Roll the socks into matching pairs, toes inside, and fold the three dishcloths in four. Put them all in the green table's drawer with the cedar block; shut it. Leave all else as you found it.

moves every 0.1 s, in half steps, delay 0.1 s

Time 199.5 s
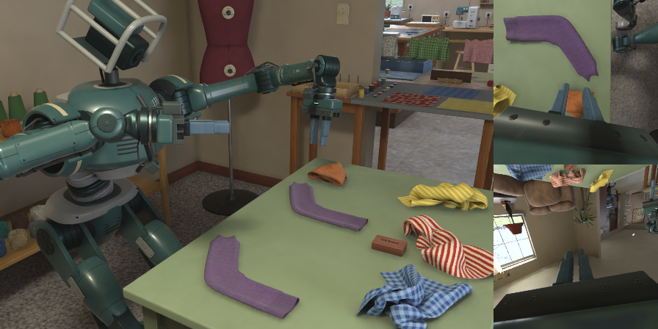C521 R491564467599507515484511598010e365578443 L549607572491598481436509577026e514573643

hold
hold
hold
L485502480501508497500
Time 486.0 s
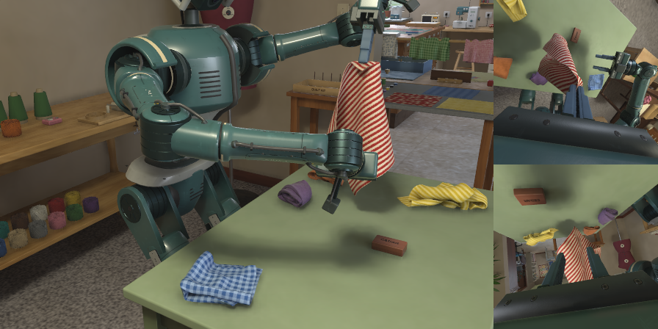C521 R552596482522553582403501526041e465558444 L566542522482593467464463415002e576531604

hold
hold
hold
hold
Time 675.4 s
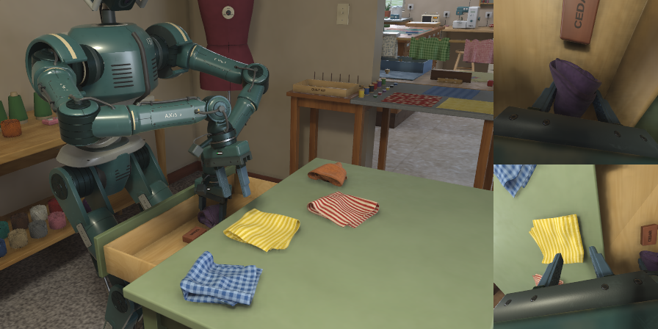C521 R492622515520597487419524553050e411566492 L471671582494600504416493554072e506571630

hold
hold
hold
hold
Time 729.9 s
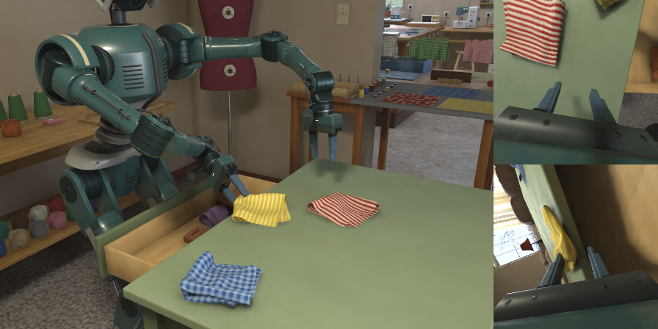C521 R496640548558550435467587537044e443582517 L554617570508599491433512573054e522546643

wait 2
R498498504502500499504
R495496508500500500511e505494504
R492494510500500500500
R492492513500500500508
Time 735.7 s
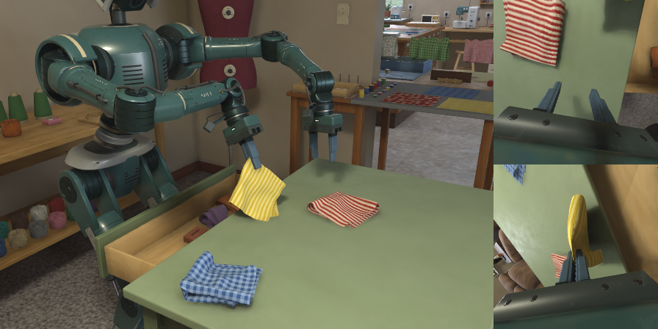C521 R506611537530589465443546568003e438562500 L554617570508599491433512573054e522547643

R516460477521502517500
R516462473520504516500
R515462471519508514500
R515462469518510512500
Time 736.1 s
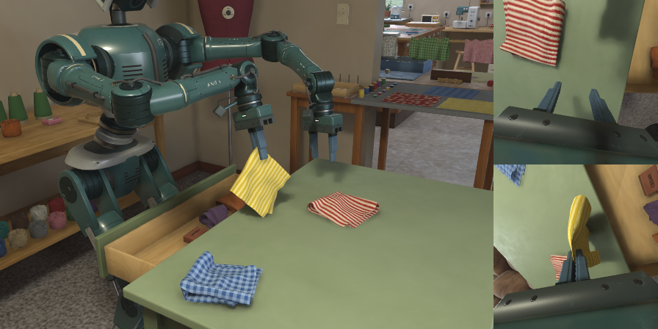C521 R509603532518596478440529575003e438558500 L554617570508599491433512573054e522547643

R515464469518510512500
R511466466518510512500
R510468465518510512500
R506476465517508511500
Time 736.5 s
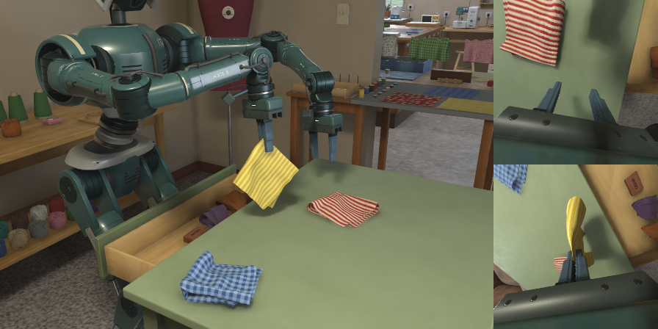C521 R511595525508599490444513582003e439555500 L554617571508599491433512573054e522547643

R503482465517510511500
R499488458510512508500
R495492453505514504500e487488487
R488494446501516502500
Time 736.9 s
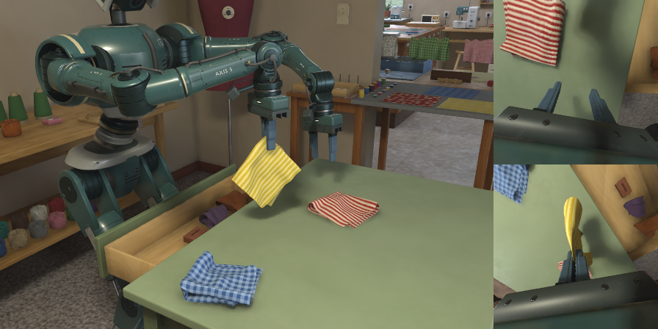C521 R511593516502600497451503587003e439552500 L554617571508599491433512573054e522547643

R483494442501516502500
R480494437502516499500
R479494435502516499500
R477496436501516502500
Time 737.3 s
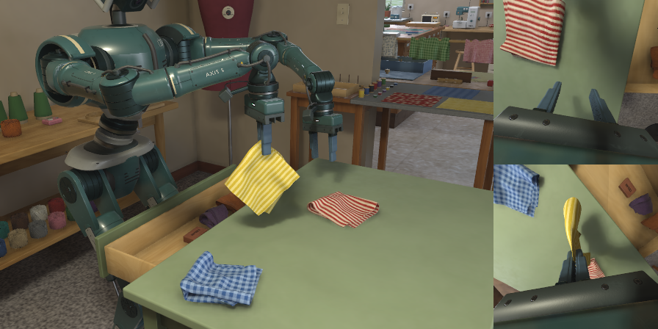C521 R508591503501600498461502592003e434552494 L554617570508599491433512573054e522547643

R480496439501516502500
R481496448501516502500
R483498456501516502500
R488498467501518502500
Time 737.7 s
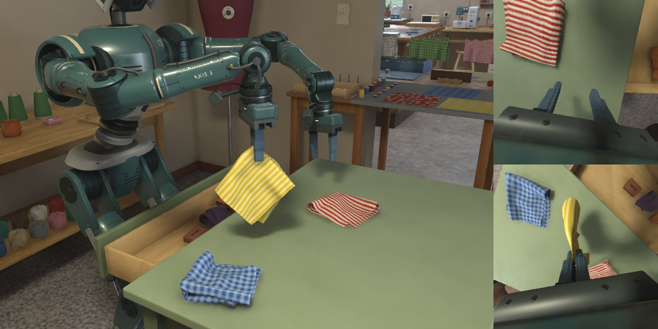C521 R503591492500600499472501596003e430552491 L554617570508599491433512573054e522547643

R491500479502516499500
hold
R498500497
hold
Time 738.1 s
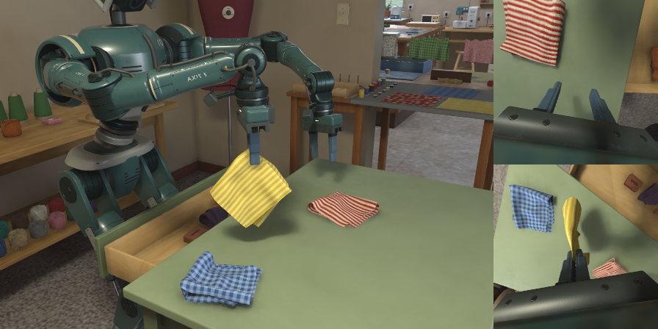C521 R502591489501600500479500598003e428552490 L554617570508599491433512573054e522547643

hold
hold
hold
hold
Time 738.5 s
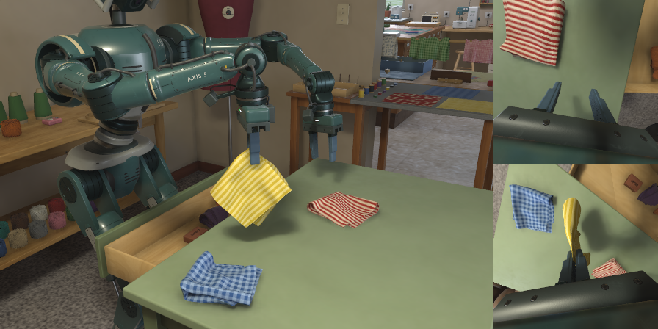C521 R502591489500600500479500598003e428552490 L554617570508599491433512573054e522547643

hold
R501500502501502502500
hold
R500500500
hold
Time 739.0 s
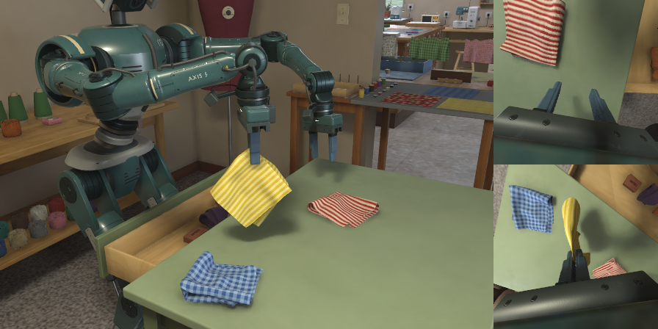C521 R502591489500600500480500598003e429552490 L554617571508599491433512573054e522547643

hold
hold
hold
hold
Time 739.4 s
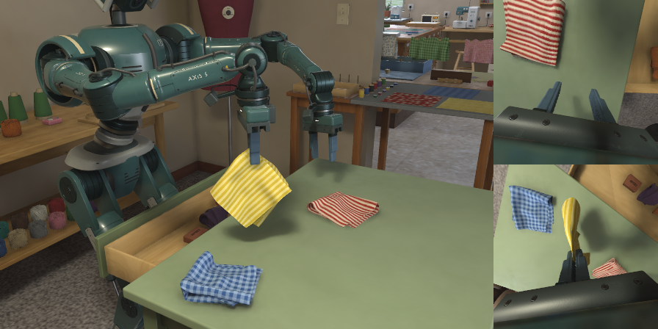C521 R502591489500600500480500598003e429552490 L554617570508599491433512573054e522547643

hold
hold
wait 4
R508500505501514497500
R515500509501528494500
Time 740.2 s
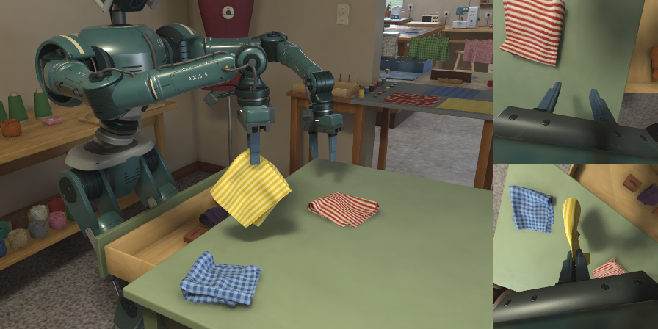C521 R503591490500600500483500599003e429552490 L554617570508599491433512573054e522547643

R520502516501534494500
R520502516501534494500e512498507
R524502518501536494500e510494508
R526502519501536494500e515496512
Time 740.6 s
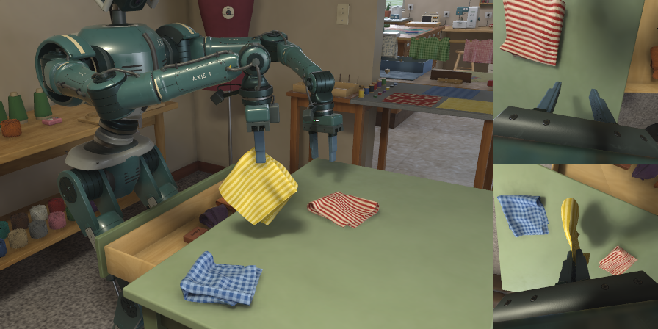C521 R507591493505600500508500600003e431552492 L554617570508599491433512573054e522546643

R529504519502534496500
R529502519501534494500
R529504519501534494500
R530502521501536494500
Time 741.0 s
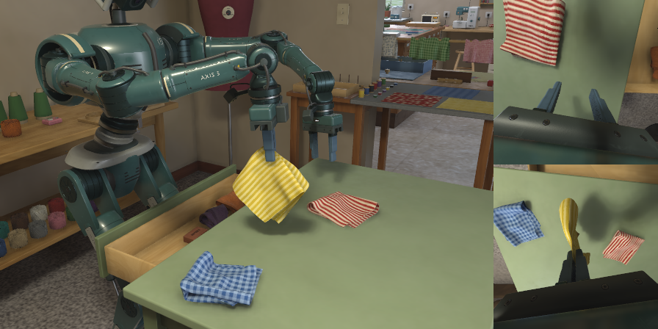C521 R513592497508600498533499595003e435552495 L554617570508599491433512573054e522546643

R530502521501536494500
R528504520501534494500
R525504517501534494500
R525504517503534493500
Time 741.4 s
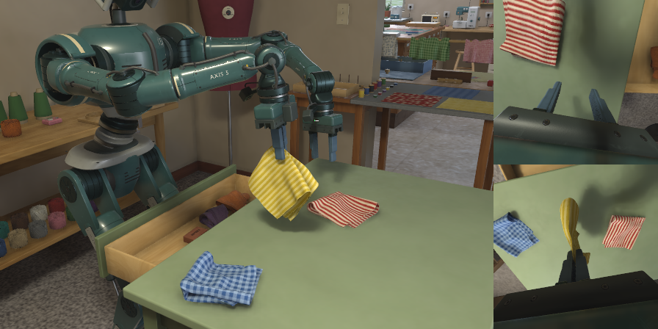C521 R519592501512599496555497583003e439552500 L554617570508599491433512573054e522546643

R525504517506534494500
R526504519508534495500
R526504519510534493500
R528504520509534492500
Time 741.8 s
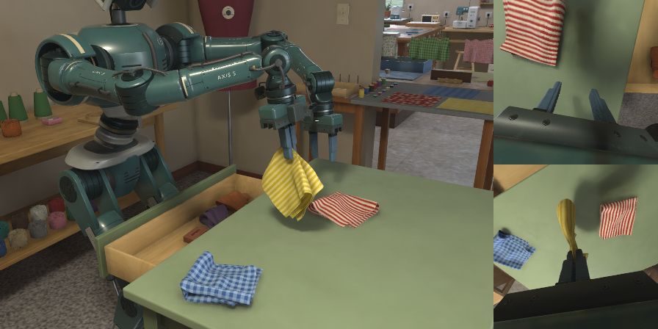C521 R525593505516599498574490566003e442553504 L554617570508599491433512573054e522546643

R526506519509534492500
R529506519510534493500
R528508517510534493500
R526508519508534495500
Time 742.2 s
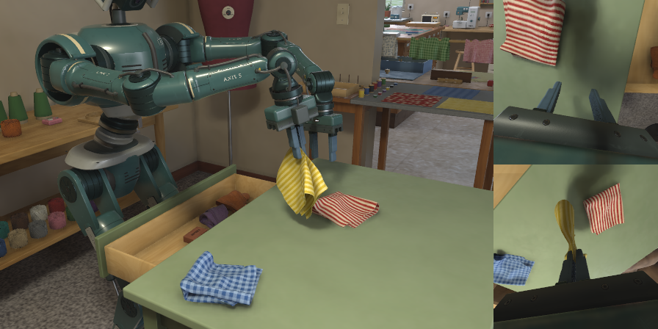C521 R531595509520598500587482545003e445554508 L554617570508599491433512573054e522546643

R525510517508534495500
R524510515510532493500
R520512513510532493500
R515512509509534492500e499508498
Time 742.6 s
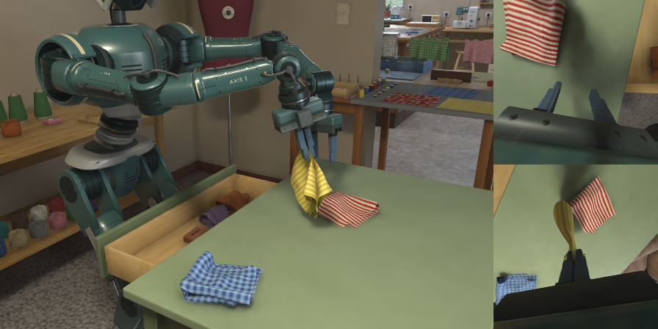C521 R535597512525597500595476522003e448556511 L554617571508599491433512573054e522546643

R512512507509534492500e496510493
R505512504510532493500e493512490
R491518501507520496500
R474524500502508496500
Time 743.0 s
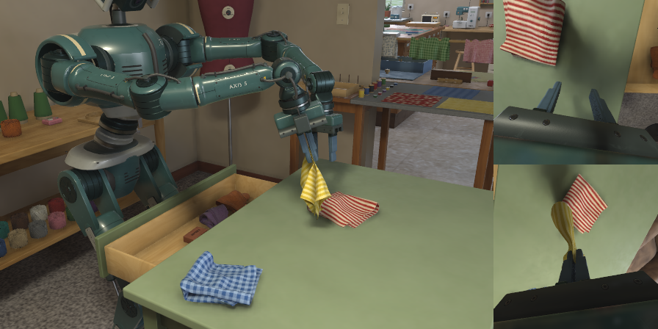C521 R536600513529596500596471500003e446558509 L554617571508599491433512573054e522546643

R458528501501500494500
R448530501501500494500
R448528501499500496500
R451526501501500497500
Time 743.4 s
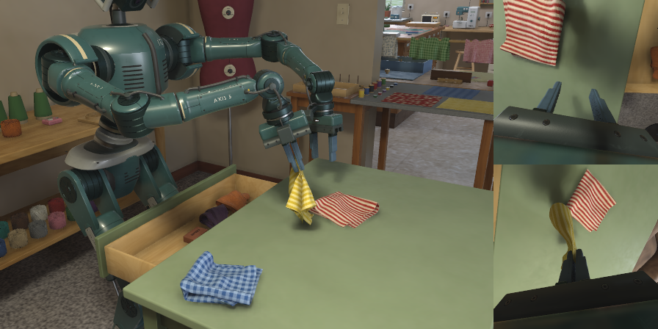C521 R527606513534594500594466500003e435566499 L554617570508599491433512573054e522547643

R452524503501500497500
R452522500499500496500
R454522499499500496500
R452524500502500496500
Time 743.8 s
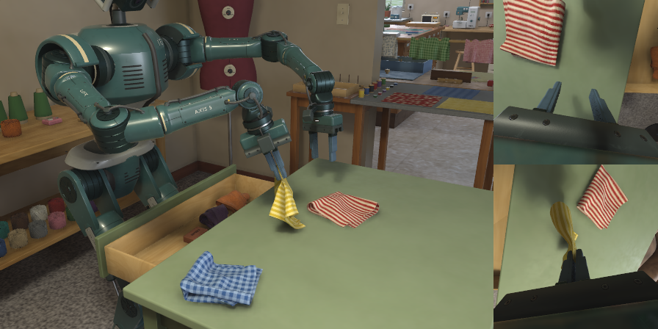C521 R517611514537593499593463500003e425572492 L554617570508599491433512573054e522547643

R452524500502500496500e452514474
R454526499499498496500
R455528501499498496500
R453530502499498496500
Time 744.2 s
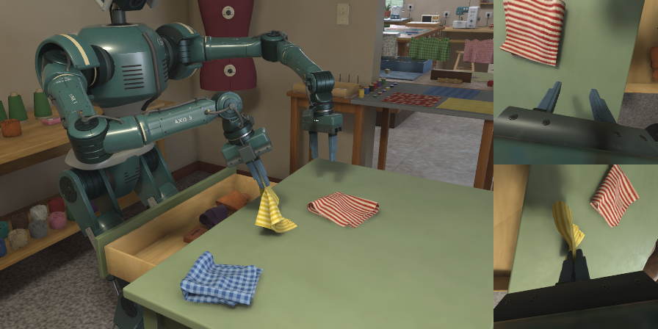C521 R507616514540592500592460501003e415576487 L554617570508599491433512573054e522546643

R453530502
R452530500501498497500
R447534499501498494500
R441538498501498494500
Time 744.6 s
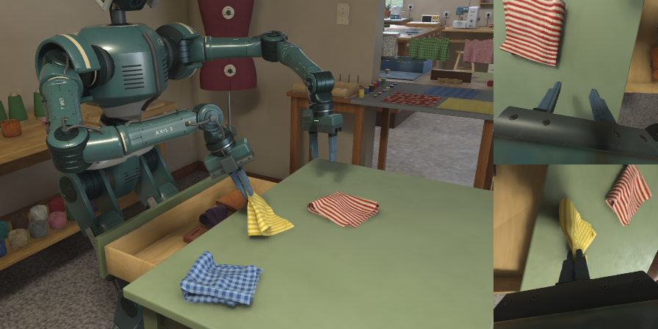C521 R496623514542591501591458502003e404579484 L554617571508599491433512573054e522546643

R438540500501498494500
R442538499499498496500
R452532500499496496500
R466522499
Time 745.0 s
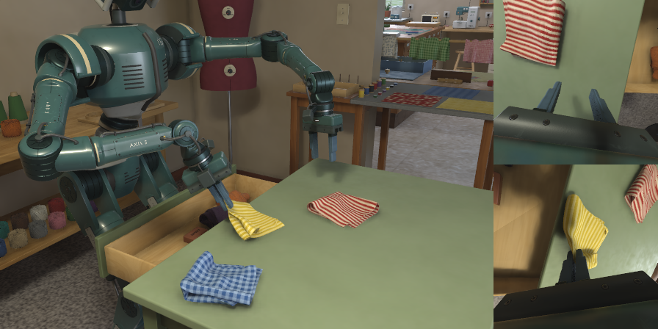C521 R484631514546589502589454504003e390582482 L554617570508599491433512573054e522546643

R483510499501498497500
R496504501
hold
hold
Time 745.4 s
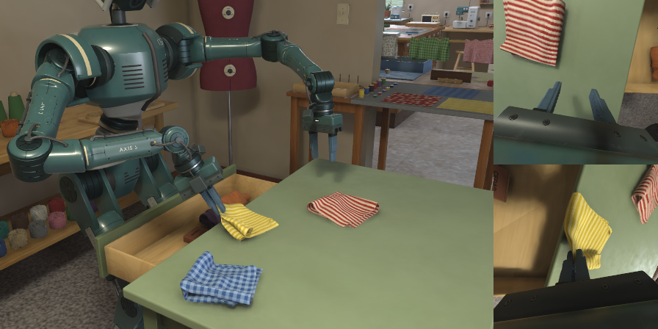C521 R482632514547588502588453504003e387582482 L554617571508599491433512573054e522546643

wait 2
R487506502500498500500e490492495
R473514503500496500500
R462522503500496500500
R457526507500496500500
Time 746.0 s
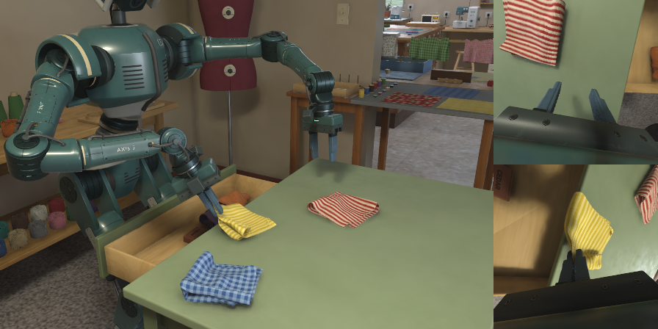C521 R479634514547588503588453506003e383581481 L554617570508599491433512573054e522547643

R456528505500496500500
R460528505500496500500
R463530502499494503500
R465532501
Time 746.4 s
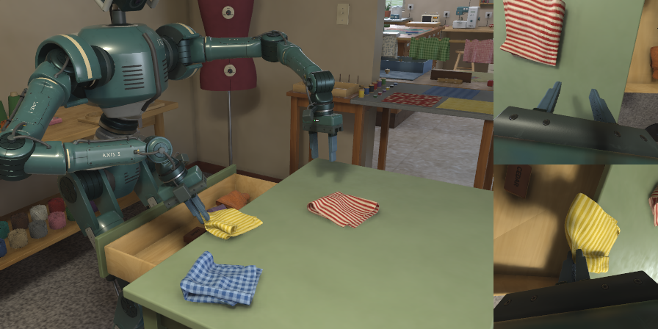C521 R470639515547588505588453509003e376581481 L554617571508599491433512573054e522547643

R471530500501496504500
R472530501499494506500
R476530499499494506500
R480530499
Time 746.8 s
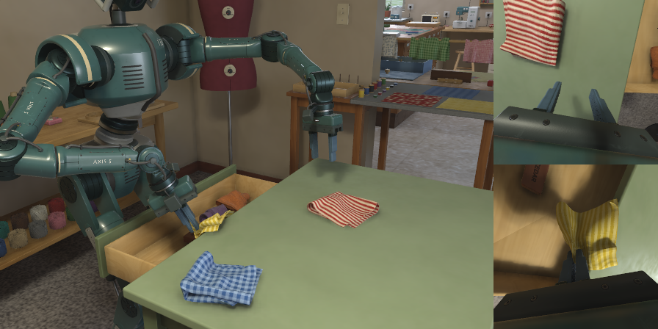C521 R463646515543590506589457513003e372581482 L554617571508599491433512573054e522547643

R483530497499496503500
R484530498499496503500
R486528497499496503500
R488528496499498503500
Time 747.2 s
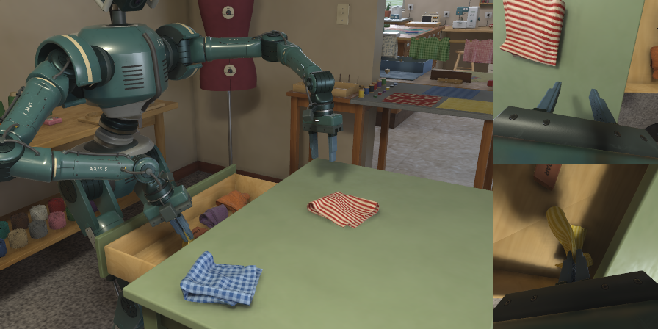C521 R460652515541591507590459515003e371582482 L554617570508599491433512573054e522547643

R488526496499498503500
R487526499499498503500
R486524497498498504500
R485524495498498504500
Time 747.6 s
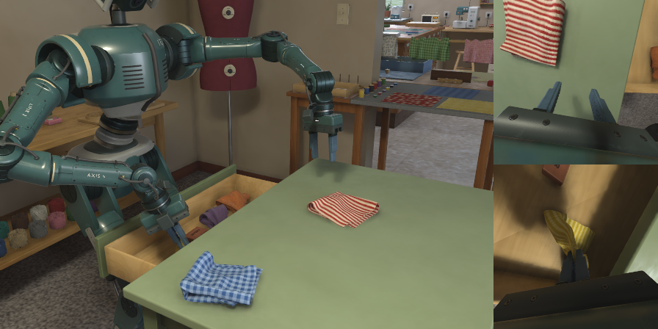C521 R457658514539592507590461517003e370583483 L554617571508599491433512573054e522547643

R485524495501498504500
R484524494501498504500e499496498
R484520494499498503500
R482514495499498503500
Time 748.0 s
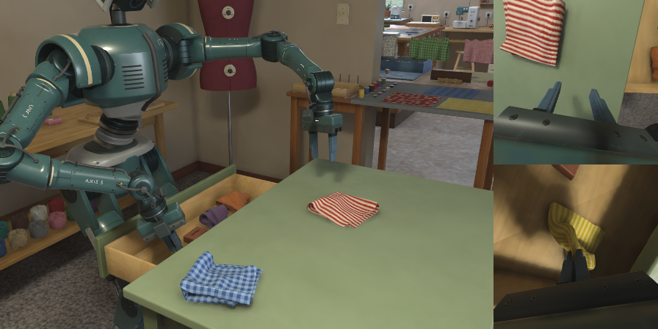C521 R454663513536593507591464518003e369582483 L554617570508599491433512573054e522546643

R478512493
R476508492
R472506494498500501500
R472504494
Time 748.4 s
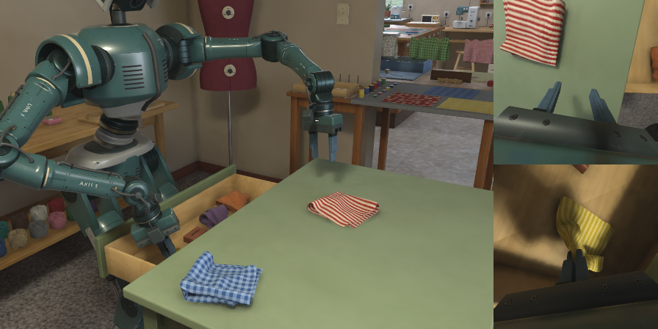C521 R449665512535593508592464519003e366581483 L554617570508599491433512573054e522547643

R478504495499500503500
R483504497
R492502498
hold
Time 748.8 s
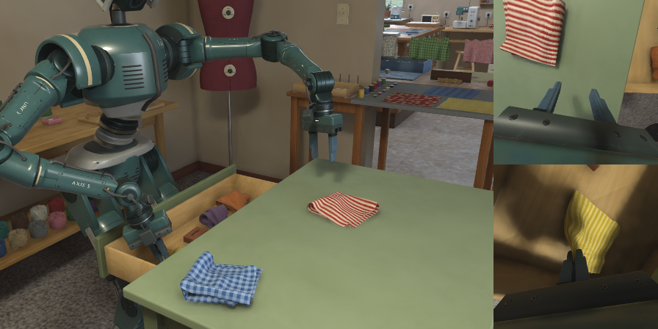C521 R445666511533594507592466519003e364580483 L554617570508599491433512573054e522547643

R500500500
hold
R500500500500500500530
hold
hold
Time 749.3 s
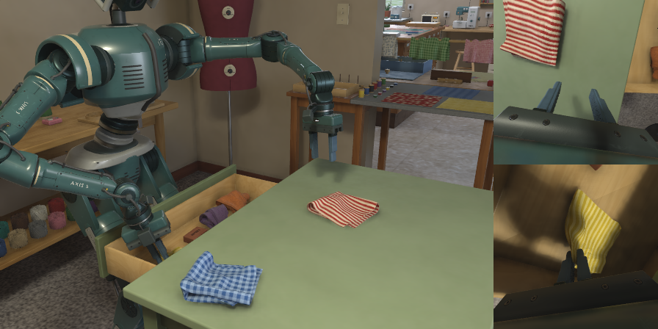C521 R445666511533594507592466519016e364580483 L554617570508599491433512573054e522547643

hold
hold
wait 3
R500498500
hold
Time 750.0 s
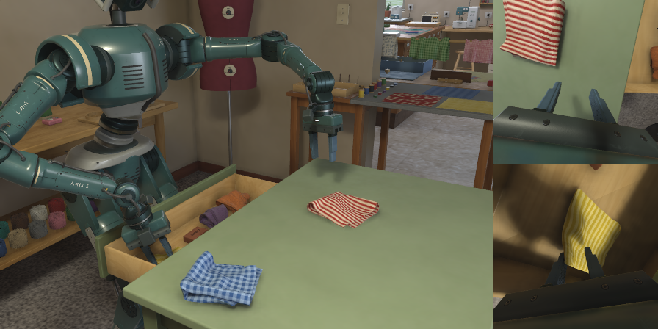C521 R445666511533594507592466519033e364580483 L554617570508599491433512573054e522547643

R500496500
R497490499
R493480500
R486470500
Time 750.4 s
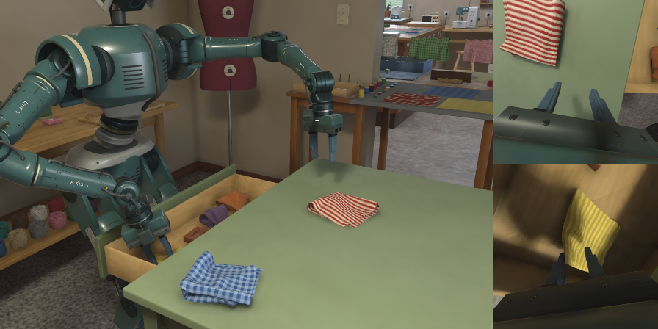C521 R444664511533594507592466519033e363578483 L554617570508599491433512573054e522547643

R482460498
R481454496
R484456494
R491472497
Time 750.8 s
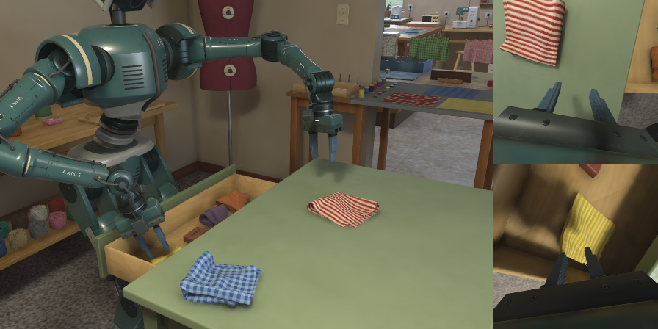C521 R441655510534594507592466519033e358572482 L554617570508599491433512573054e522547643

hold
hold
hold
hold
R498488494501498497500 L503500501498484504500
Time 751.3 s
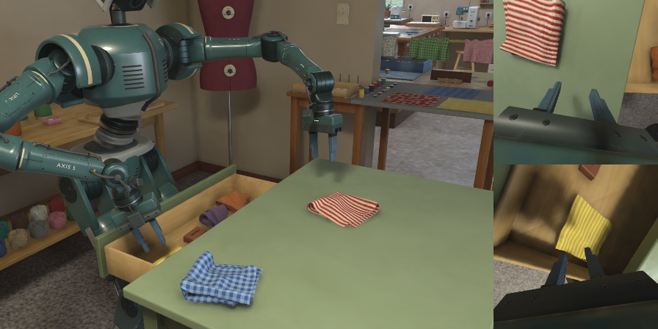C521 R440653510533594507592466519033e357571482 L554617570508599491433512573054e522547643

R497474488501496497503 L506500501495470508497
R496462486501494497500 L507502503493462512500
R496456486501494497504 L508502505492462510500
R495452482499496496500 L510500505492464510500
